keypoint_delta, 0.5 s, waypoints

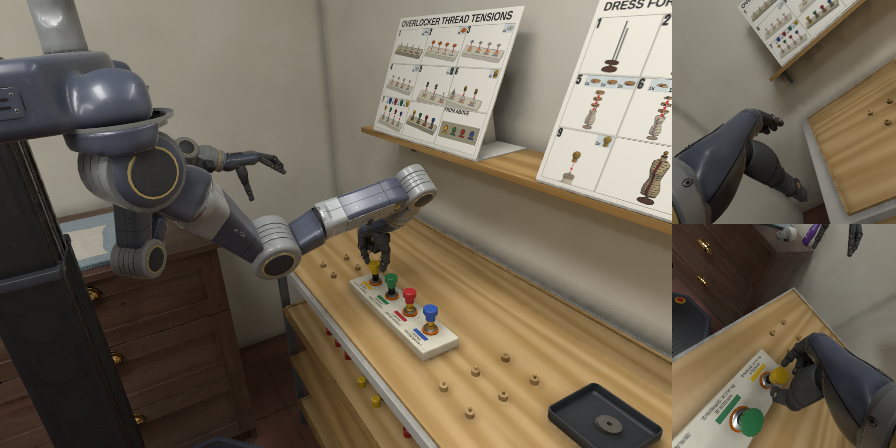R 49 504 891, 0 100 0, -62 0 78, 21, tips 15 22 124, 15 72 126, 6 44 74, -10 40 66, -22 39 59. L -231 389 1187, 45 87 21, -78 50 -37, 96, tips 15 12 123, 21 -106 124, 4 -106 125, -13 -107 122, -28 -104 102. Base. Camera 589, -3 41 91, 100 8 0

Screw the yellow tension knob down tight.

R500499498507500516493500485t500500500i500499500m500500500r500500500l500500500 L500500500 B500500500
